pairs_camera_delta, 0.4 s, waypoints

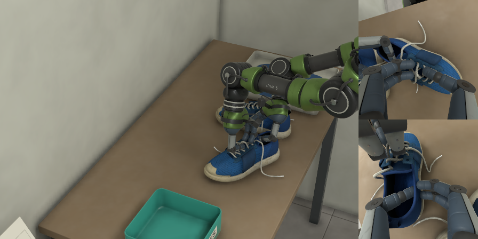R 235 65 1875, -57 80 17, -49 -50 71, 1, tips 0 -10 128, 12 6 129, -12 9 130. L 201 77 1796, 34 69 64, -57 69 -44, 14, tips 0 17 130, 12 -15 131, -12 -15 131. Base. Camera 1213, -1 -81 -59

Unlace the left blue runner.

R: position x=+2 y=+6 z=+3 rotation rx=+0.2 ry=+0.0 rz=+0.3 grip=-1 thumb thumb_x=+0 thumb_y=+15 thumb_z=-11 index index_x=+0 index_y=-10 index_z=-6 middle middle_x=+0 middle_y=-13 middle_z=-8 | L: position x=+0 y=+1 z=+1 rotation rx=+0.0 ry=+0.1 rz=+0.0 grip=-10 thumb thumb_x=+0 thumb_y=-5 thumb_z=+0 index index_x=+0 index_y=+5 index_z=+0 middle middle_x=+0 middle_y=+4 middle_z=+0 | base forward=+0 left=+0 turn_left=+0.0
